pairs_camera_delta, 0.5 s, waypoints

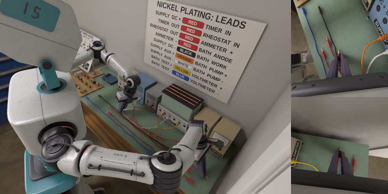R 269 356 791, 21 90 39, -67 42 -61, 11. L -156 84 1082, -36 65 67, 81 -15 57, 11. Base. Camera 778, 7 -78 -63

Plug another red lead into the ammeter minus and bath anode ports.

R: position x=+10 y=-81 z=-5 rotation rx=-1.8 ry=-24.2 rz=-19.7 grip=-11 | L: position x=+94 y=-78 z=-91 rotation rx=-2.6 ry=+27.1 rz=+6.4 grip=-11 | base forward=+0 left=+0 turn_left=+0.0
